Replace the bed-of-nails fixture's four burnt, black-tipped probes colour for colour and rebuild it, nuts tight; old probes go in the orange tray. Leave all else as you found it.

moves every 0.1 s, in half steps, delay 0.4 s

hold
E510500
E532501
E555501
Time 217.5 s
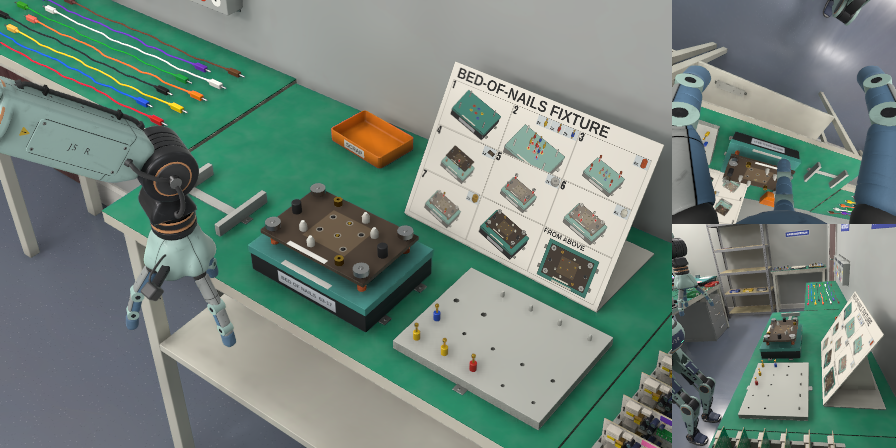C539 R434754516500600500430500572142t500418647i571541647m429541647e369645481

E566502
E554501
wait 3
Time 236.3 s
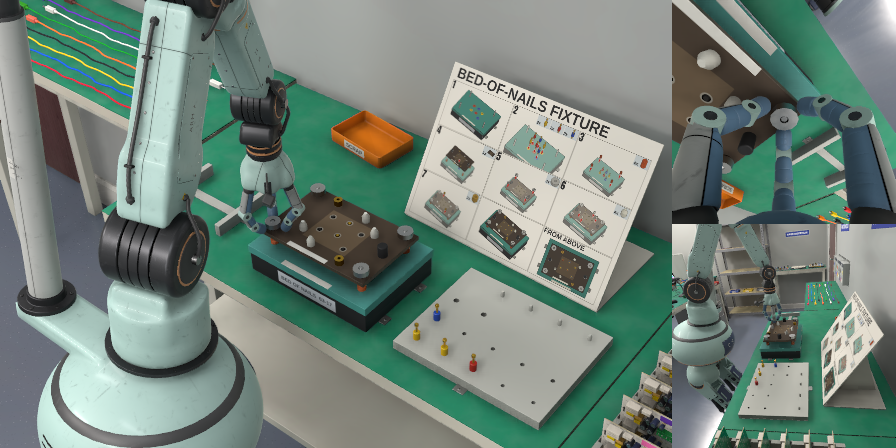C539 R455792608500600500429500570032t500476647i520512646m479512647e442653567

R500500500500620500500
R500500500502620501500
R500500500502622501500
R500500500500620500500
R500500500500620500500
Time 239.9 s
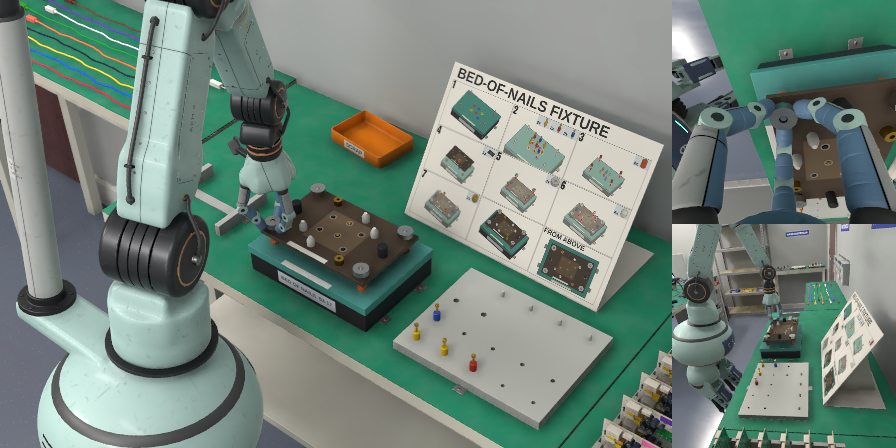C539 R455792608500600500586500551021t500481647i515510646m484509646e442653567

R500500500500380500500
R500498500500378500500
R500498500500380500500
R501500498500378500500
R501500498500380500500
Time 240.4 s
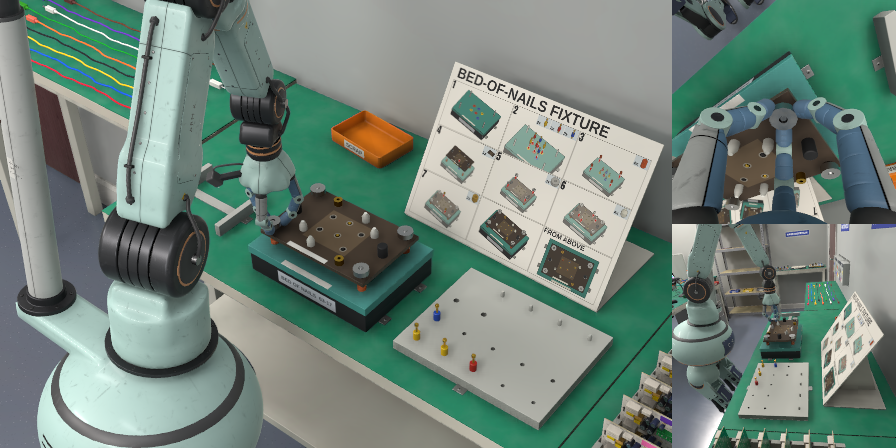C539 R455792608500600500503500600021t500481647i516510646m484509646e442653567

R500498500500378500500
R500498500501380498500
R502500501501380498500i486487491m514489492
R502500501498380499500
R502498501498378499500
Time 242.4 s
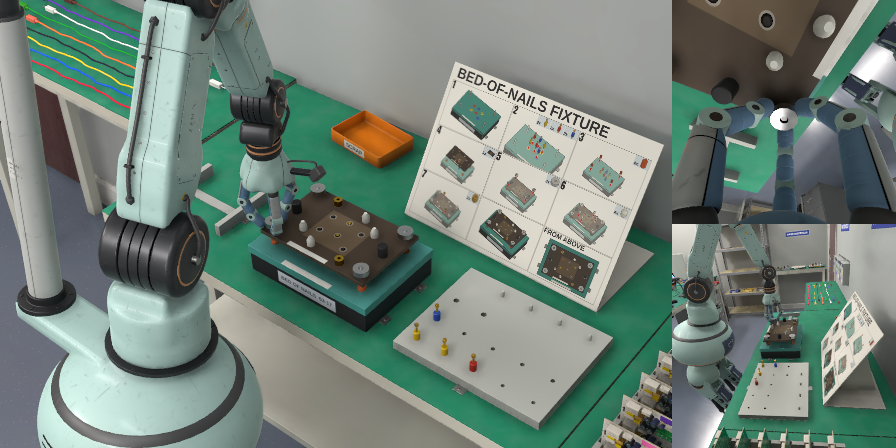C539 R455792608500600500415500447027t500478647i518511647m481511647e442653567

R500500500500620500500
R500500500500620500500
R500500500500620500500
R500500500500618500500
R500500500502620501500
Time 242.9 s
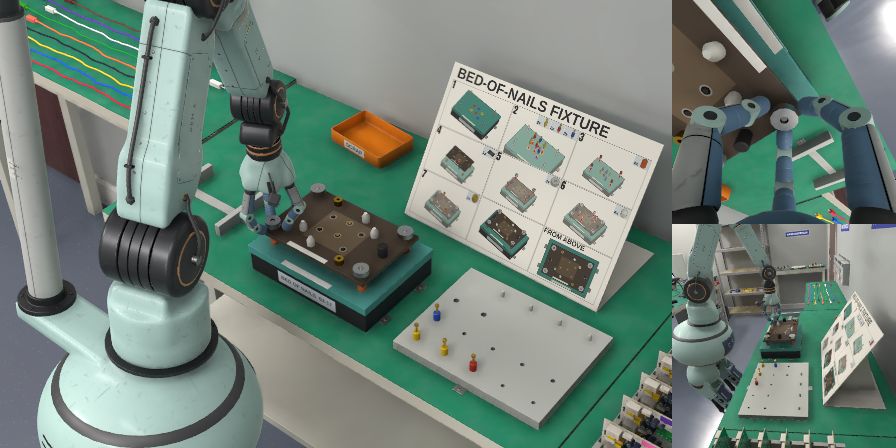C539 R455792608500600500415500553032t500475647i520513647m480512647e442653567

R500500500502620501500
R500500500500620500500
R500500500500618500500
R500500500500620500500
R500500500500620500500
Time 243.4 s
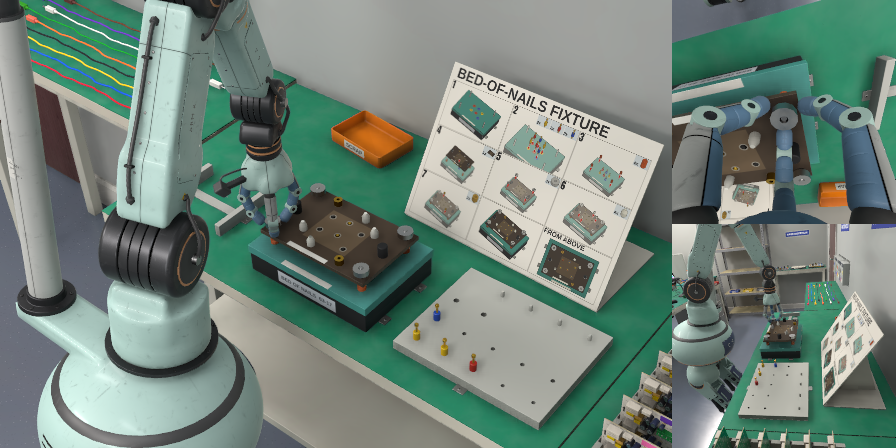C539 R455792608500600500522500597032t500475647i521513647m480512647e442653567

R500500500500620500500
R500500500500620500500
R500500500500618500500
R500500500500620500500
R500500500500620500500
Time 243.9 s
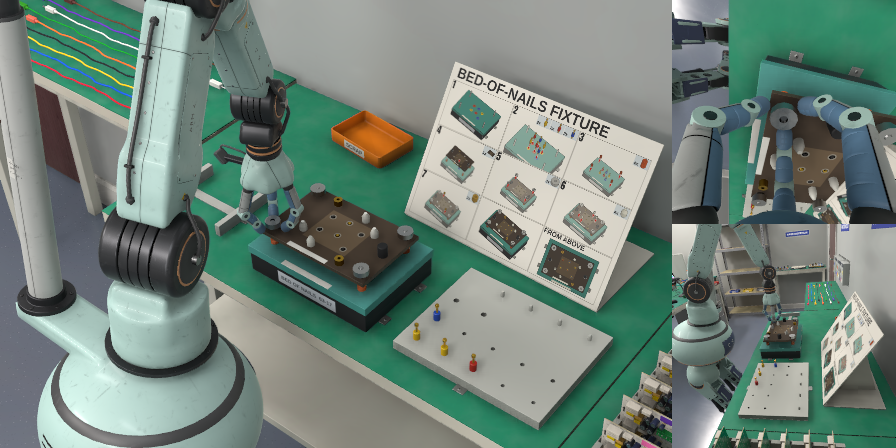C539 R455792608500600500597500522032t500475647i521513647m480512647e442653567

R500500500501620498500
R500500500501620498500
R498500499500622500500
R500500500500614500500
R500500500500570500500
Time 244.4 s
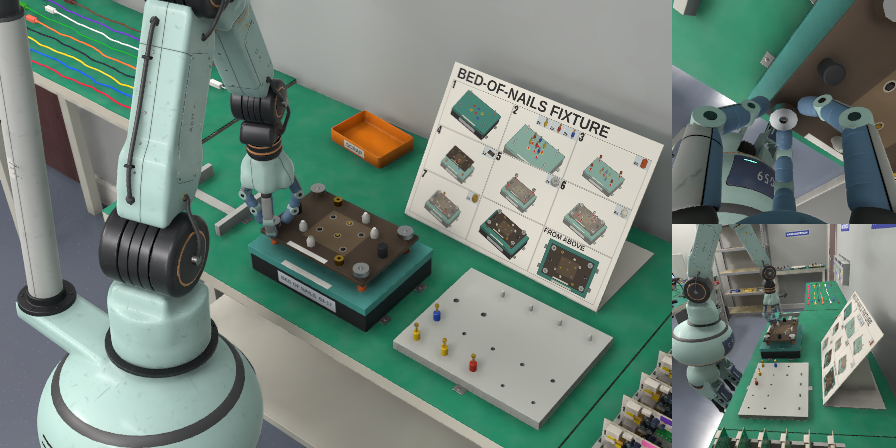C539 R455792608500600500572500430032t500475647i521513647m480512647e442653567

R500500500500524500500
R500500500500504500500
hold
Rt500506500i496497500m505497500
hold
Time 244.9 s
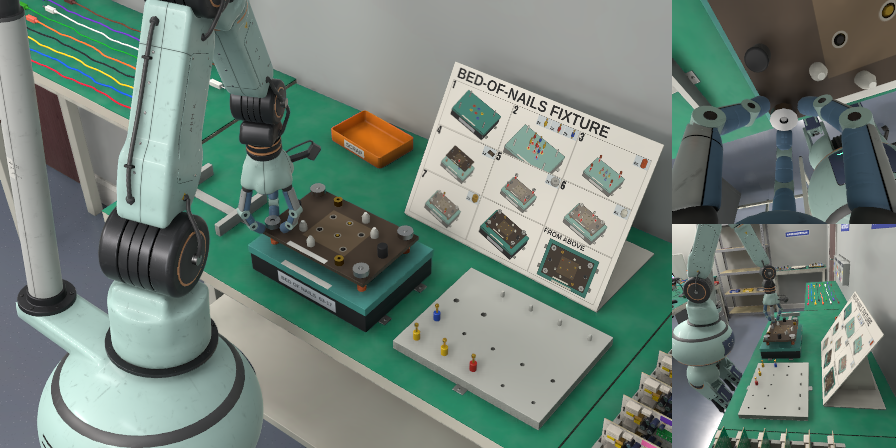C539 R455792608500600500493500400032t500475647i521513647m480512647e442653567

R500500500500498500500t500506500i496497500m505497500
R500500500500496500500t500501499i495497499m501499499
R500500500500486500500t500503499i498499499m503498499
R500500500500446500500t500508496i492495496m509494495
R500500500500404500500t500512496i488493494m515492493
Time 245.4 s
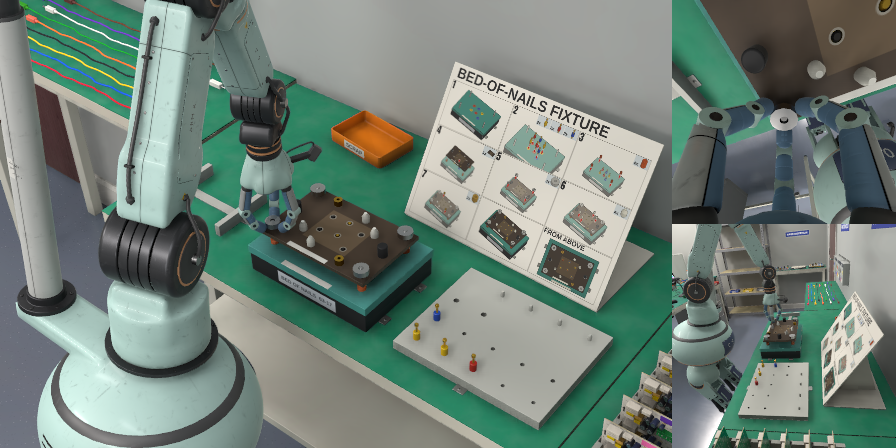C539 R455792608500600500493500400024t500480647i517510647m482511648e442653567

R500500500500384500500t500511495i488491493
R500498500500378500500t500512495i487490493m516492492
R500498500500378500500t500513494i486489491m518491491
R500500500500380500500i485489491m518491490
R500500500500378500500
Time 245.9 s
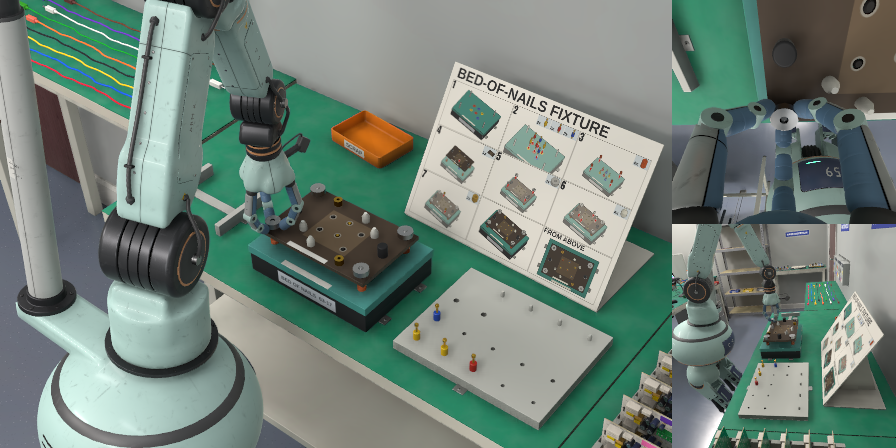C539 R455792608500600500560500420021t500482647i516510646m483509647e442653567

R502498501500378500500
R502498501500380500500
R500500500500380500500
R500500500500380500500
R500498500500380500500
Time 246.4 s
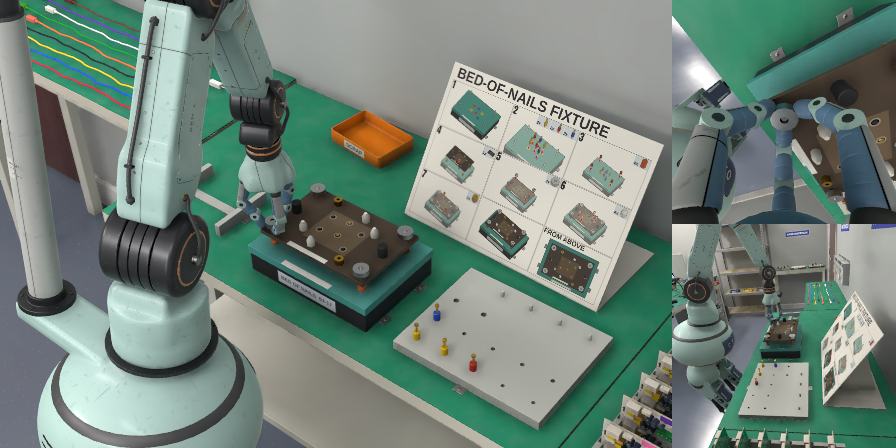C539 R455792608500600500598500520021t500482647i516510646m483509647e442653567

R500498500500380500500
R500500500498378499500
R499498502498378499500
R500498500500378500500
R500500500500380500500
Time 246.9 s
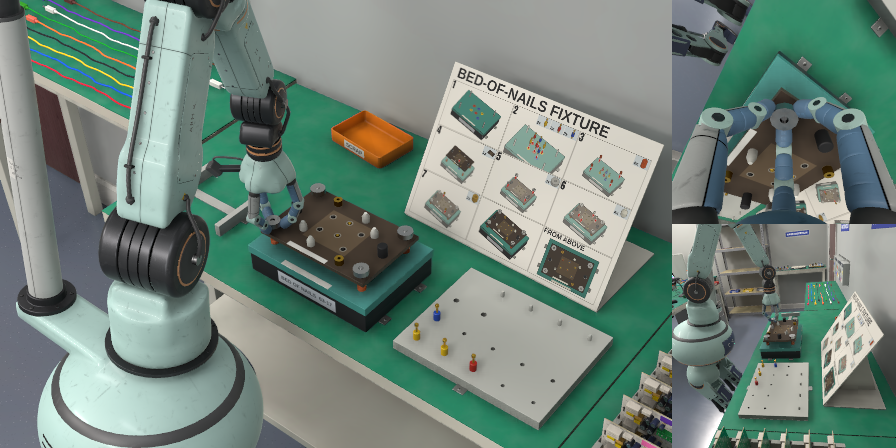C539 R455792608500600500525500597021t500482647i516510646m484509647e442653567

R500498500500380500500i485488491m518492491
R500498500500378500500
R500500500500380500500
R500498500500380500500
R500498500500380500500
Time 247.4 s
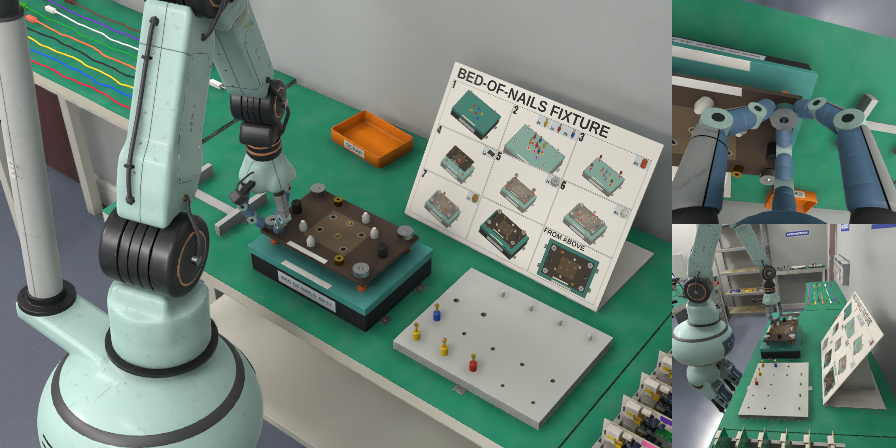C539 R455791608500600500423500564021t500482647i516510646m484510647e442653567

R500500500500378500500
R500498500501380498500
R500498500501380498500
R500500500500388500500
R501500498500430500500
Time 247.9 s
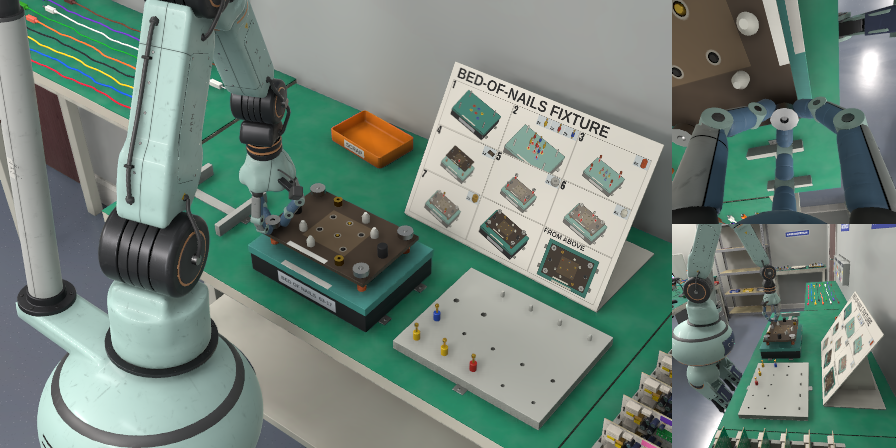C539 R455791608500600500409500458021t500482647i516510646m484510647e442653567

hold
R500498500500496500500
hold
hold
R500500500500506500500t500510495i488491493m513493493
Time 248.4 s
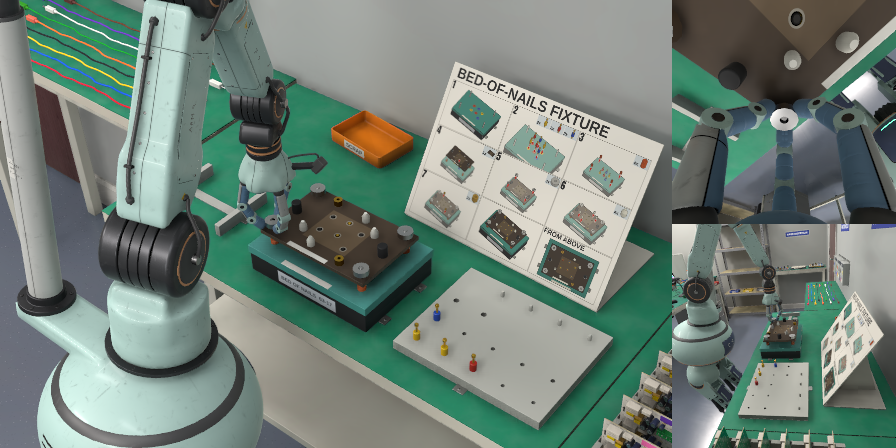C539 R455791608500600500453500412021t500482647i516510646m484510647e442653566

R501500498500516500500t500503499i496497498m505498498
R501498498500554500500t500499500i501501500m499500500
R500500500500594500500t500497500i502502500m497501500
R500500500500612500500t500495500i504503500m496502500
R500500500500614500500
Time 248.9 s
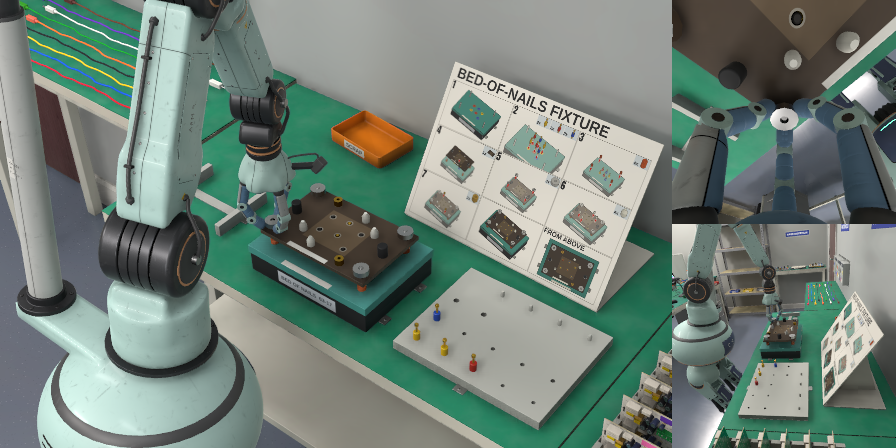C539 R455791608500600500444500417022t500481647i517509647m484511647e442653566

R500500500500616500500
R500500500500616500500
R500500500500616500500
R500500500500616500500
R500500500502616501500
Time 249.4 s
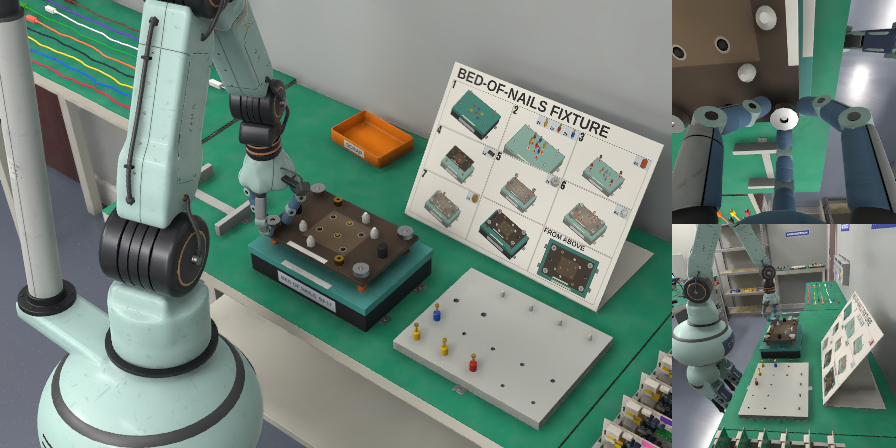C539 R455791608500600500400500506032t500476647i521512647m479512647e442653566

R500500500502614501500
R500500500500616500500
R500500500500616500500
R500500500500616500500
R500500500502616501500
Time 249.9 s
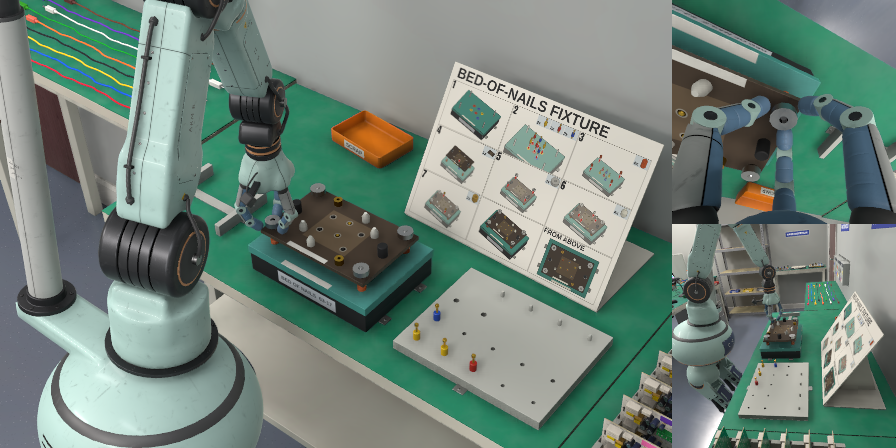C539 R455791608500600500448500585033t500476647i521513647m479513647e442653566

R500500500502616501500
R501500498500616500500
R500500500500616500500
R500500500502614501500
R500500500502614501500
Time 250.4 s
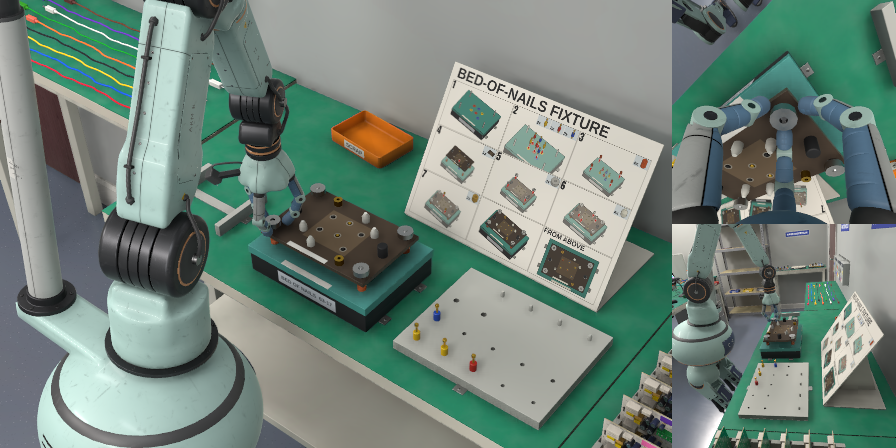C539 R455791608500600500561500580033t500476647i521513647m479513647e442653566

R500500500500616500500
R500500500500614500500
R500500500500606500500
R500500500500568500500
R500500500500524500500
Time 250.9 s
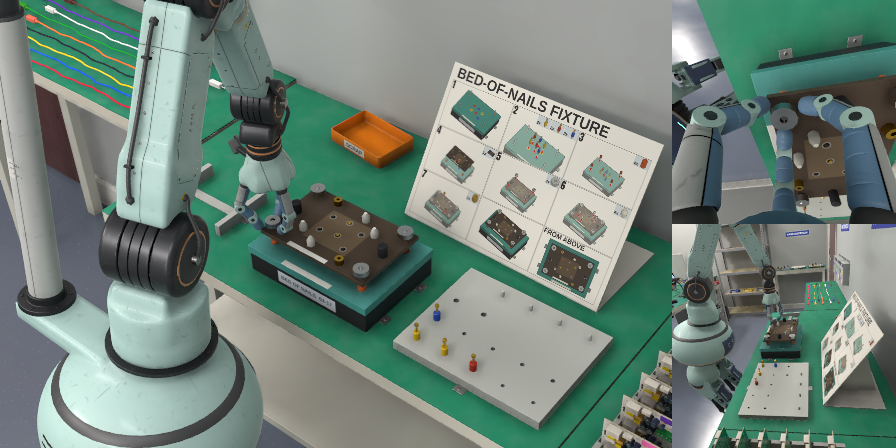C539 R455791608500600500599500485033t500476647i521513647m479513647e442653566

hold
hold
Rt500506500i496497500m505496500
R500500500500498500500
R500500500500496500500t500506500i496497500m505497500
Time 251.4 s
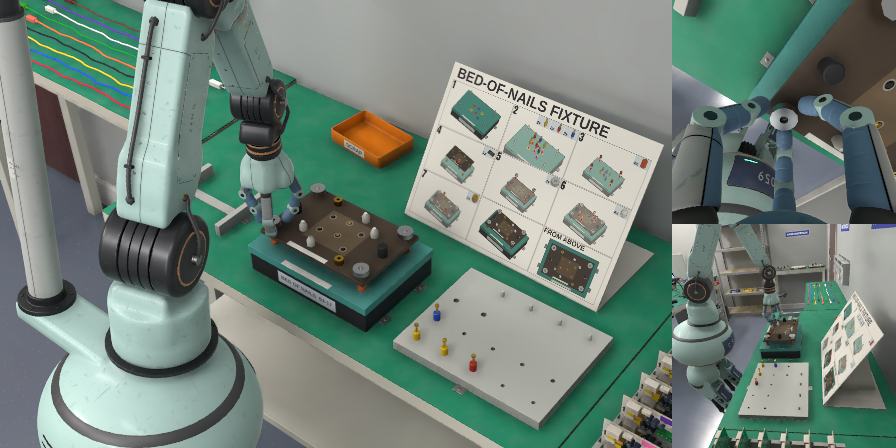C539 R455791608500600500585500447032t500476647i521512647m479513647e442653567

R500500500500486500500t500501500i495497500
R500500500500448500500t500503498i498499499m503498498
R500500500500408500500t500506497i494496497m508496496
R500500500500388500500t500507497m508496496
R500500500500384500500i494495496
R500498500500382500500t500507497i493494496m509495496
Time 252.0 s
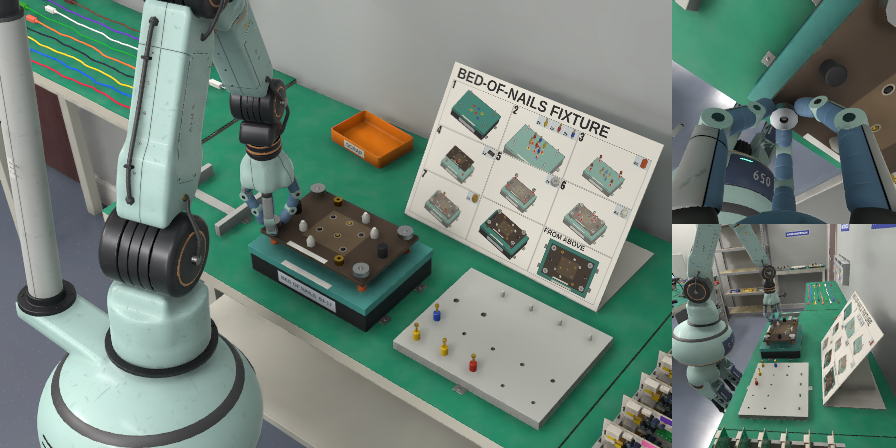C539 R455791608500600500596500472024t500480647i517511647m483510647e442653566

R500498500500384500500t500508497
R500500500500384500500
R500498500498384499500m509495496
R500498500498384499500
R500500500500384500500
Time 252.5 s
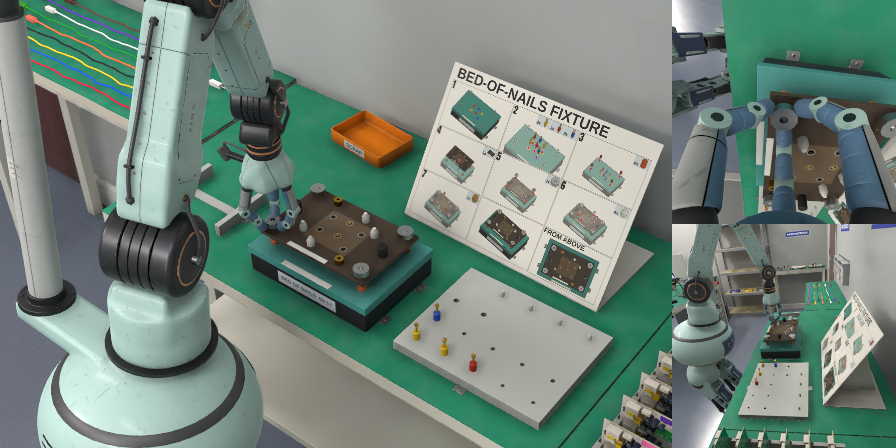C539 R455791608500600500578500563022t500481647i517510646m484509647e442653566

R500498500500386500500
R500498500500384500500
R500500500500384500500
R500498500500382500500
R500498500498384499500
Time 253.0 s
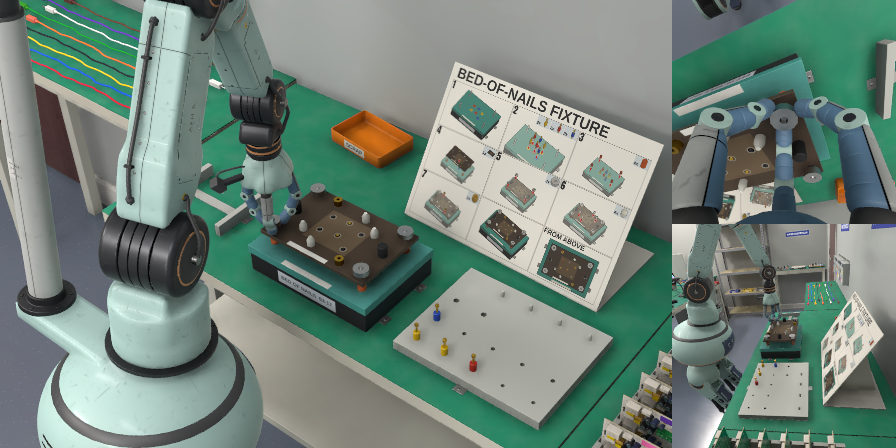C539 R455791608500600500471500596022t500481647i517510646m484510647e442653566

R500500500498384499500
R500500500500384500500
R500500500500384500500
R500500500500386500500
R500500500500386500500
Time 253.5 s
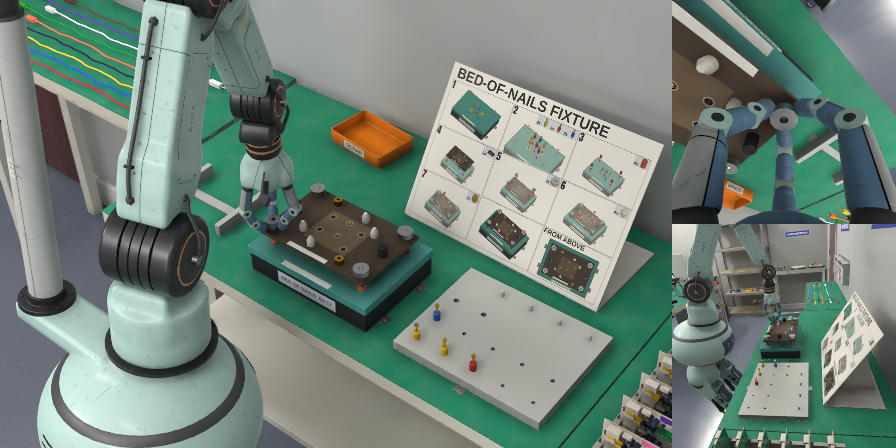C539 R455791608500600500402500519022t500481647i517510646m484510647e442653566

R500500500500384500500
R500498500500390500500
R500496500500432500500i493493496m508493496
R500494500500476500500
Rt500507498i494494497m506494497
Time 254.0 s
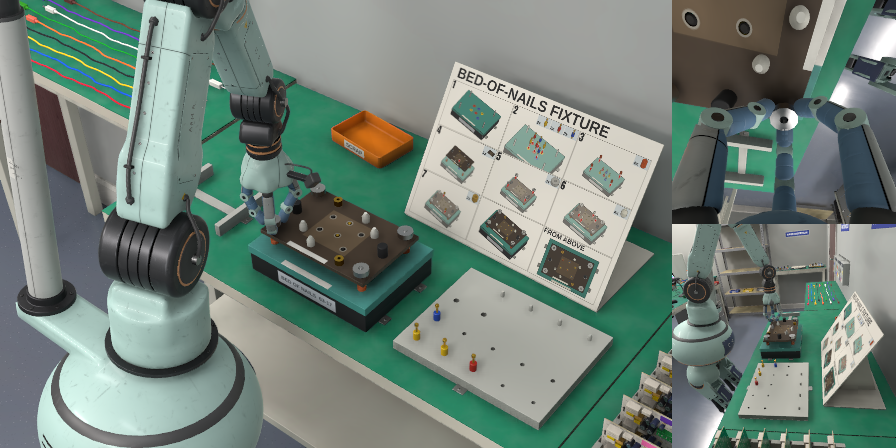C539 R455791608500600500429500430022t500481647i517510646m484510647e442653566

Rt500506498i495496498m505495498
hold
Rm505495497
R500498500
R500494500
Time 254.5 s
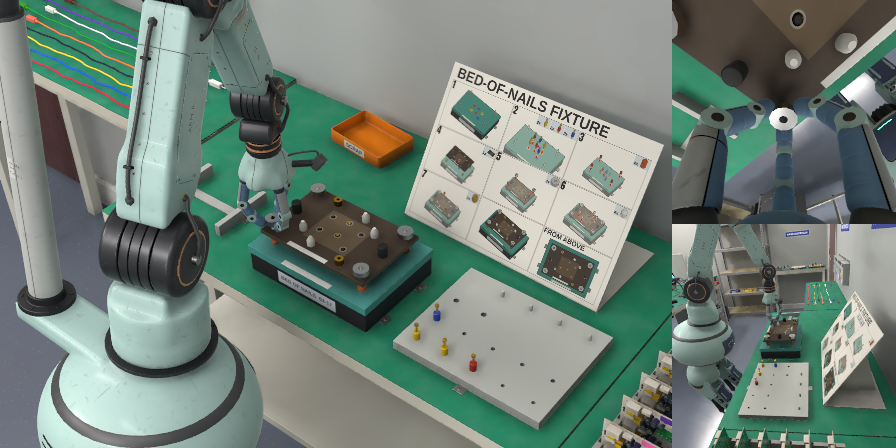C539 R455790608500600500453500412022t500481647i518509646m484509647e441652566

R500488500
R500480500
R504474498500502500500
R520470493500514500500
R541468486500530500500
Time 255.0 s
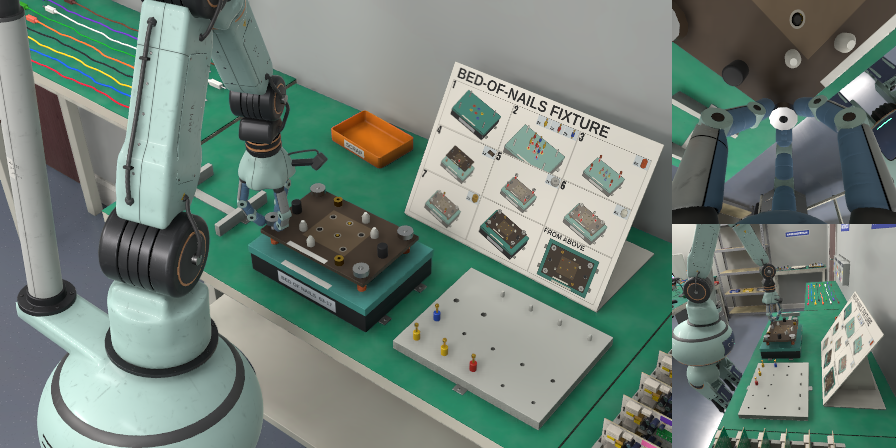C539 R455789608500600500453500412022t500481647i518509647m484509647e441652565

R576476477500554500500
R604488469500578500500
R619496463498598499500t500508497i494496497
R619500463498610499500t500508496i493495496m506494497
R615500465498614499500t500509496i492494496m507493496
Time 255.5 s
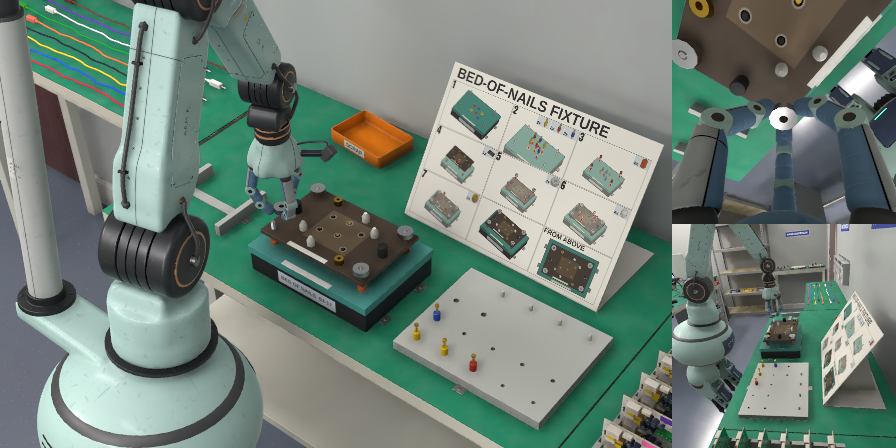C539 R464782605500600500434500425022t500481647i518509647m484509647e441649558

R608500467498614499500
R604502469498616499500
R602504470500612497500
R600508469500614497500
R600512469498614499500
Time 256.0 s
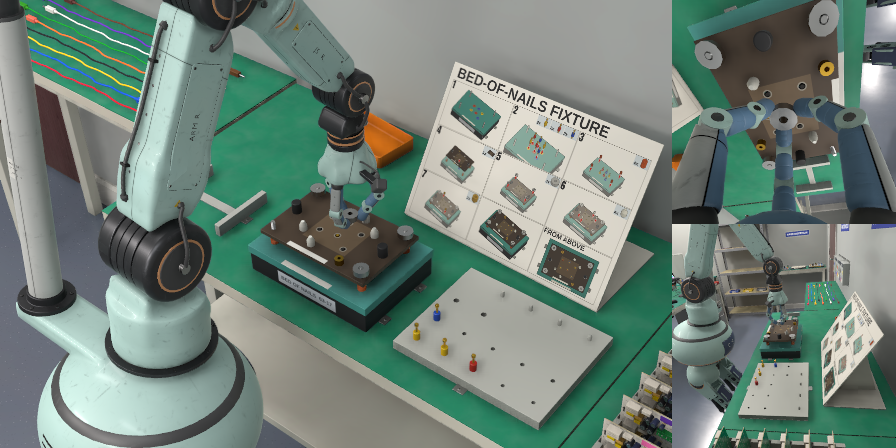C539 R497781595499600500403499525022t500481647i517509646m484509647e452653558

R602520470498612499500
R604530469498612499500
R606544468500614497500
R606554468500610497500
R599562470501596498500
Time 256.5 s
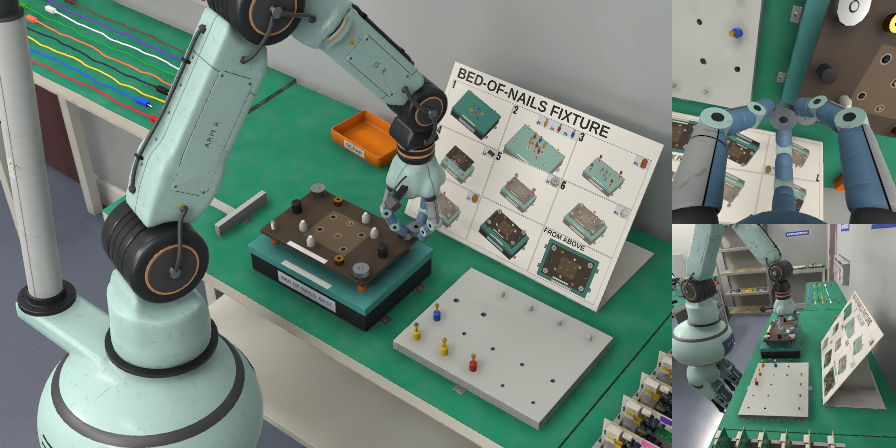C539 R522784588499600500464500593022t500481647i517509646m484509647e468660559

R584566474501578498500
R553556483500552497500
R526542492500530497500
R507522500500512497500
R502508501500504500500t500506497i495496498m504495498
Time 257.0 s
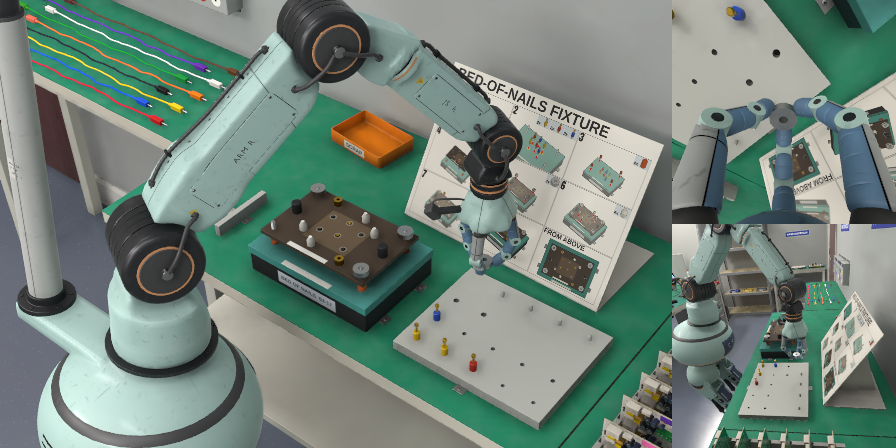C539 R549799579499600500553500585022t500481647i517509646m484509647e488677559

hold
hold
R499512502t500507498
R500524503
R502530501
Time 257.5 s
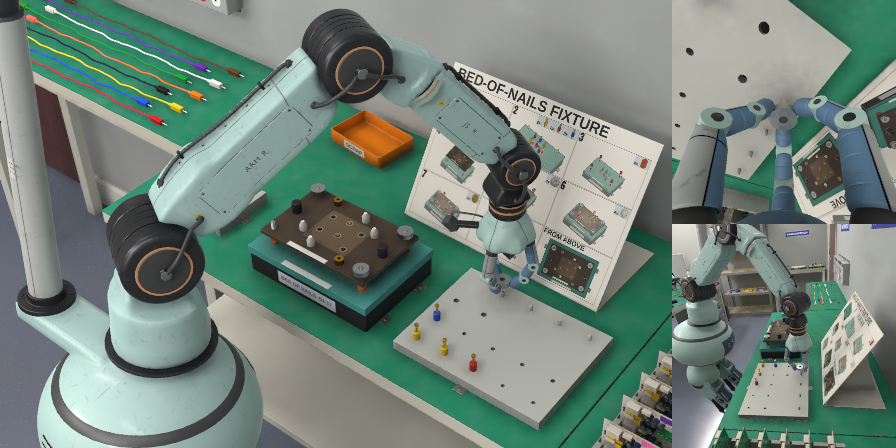C539 R552804578499600500565501576022t500481647i517509646m484509647e492682559

R502526501
R502516501
hold
hold
Rt500505498i496497498m504496498
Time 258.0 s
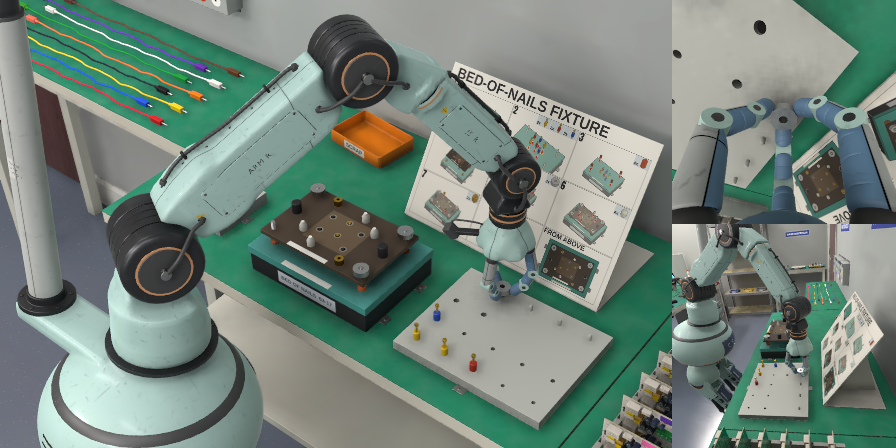C539 R552810579499600500565501576022t500481647i517510646m483509647e495685560

R500500500500502500500t500502499i499499499m501499499
Rt500499500i501501500m499501500
R500498500500502500500t500497500i503501500m497502500
R500488500t500495500i504502500m496502500
R497476500500504500500t500493499i506503500m494503499
R494464501500520500500t500495499i503502500
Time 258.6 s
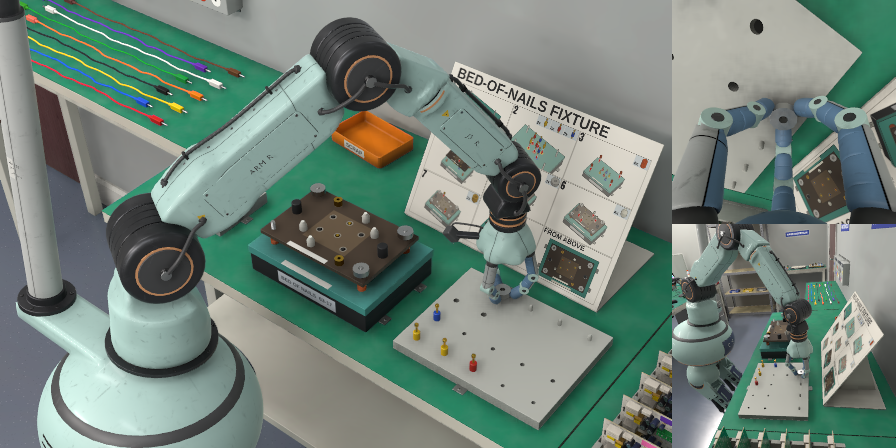C539 R553811579500600500565500576024t500480647i518510647m483510647e495686560

R489454504500542500500t500498499m497502500
R479448511500568500500m499501500
R467446517500588500500
R459452521500602500500
R456460521500608500500
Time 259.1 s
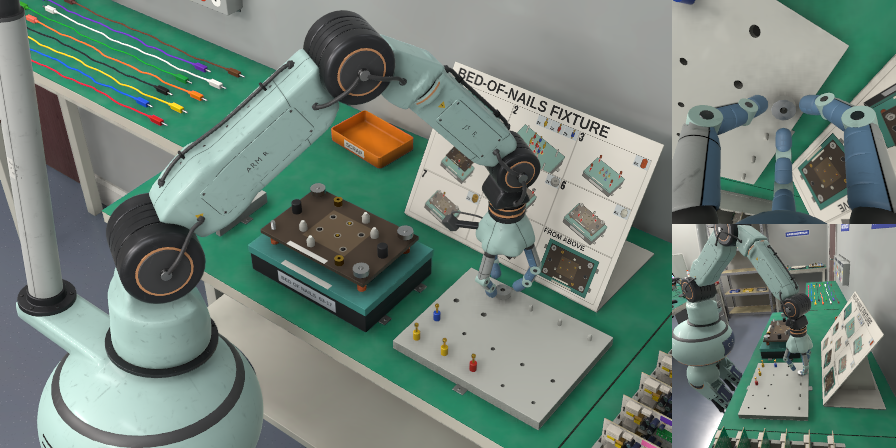C539 R551803579500600500577500564037t500473647i523513647m477513646e491681559

R456466521500610500500
R456468521500610500500
R454472523500608500500
R454474523502610501500
R454476523502612501500
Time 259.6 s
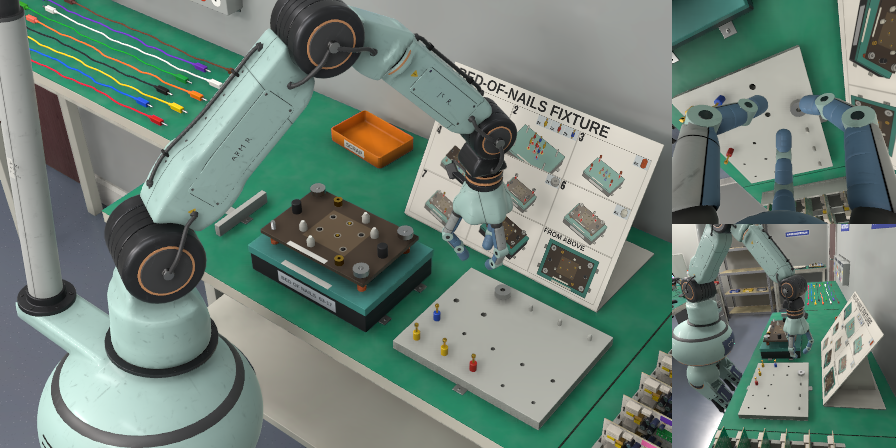C539 R539790585500600500594500467037t500473646i523513647m477513646e481670560

R452478523500610500500
R449480524500608500500
R446482527502610501500
R442492529502606501500
R442502529500598500500
